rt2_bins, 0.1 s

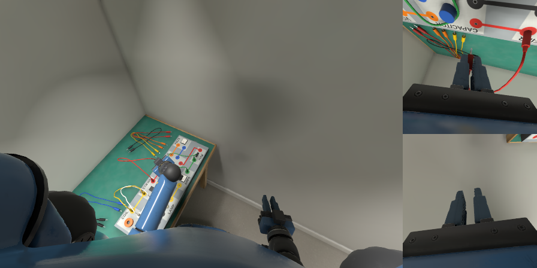R 284 -216 255, 87 0 -49, 0 100 0, 18. L 426 292 116, 45 56 -70, -85 52 -14, 10. Base. Camera 101 11 900, 57 9 -82, 16 -99 0

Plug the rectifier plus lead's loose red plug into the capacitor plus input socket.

0 128 128 128 128 128 128 205 128 125 123 134 133 122 254 128 128 128
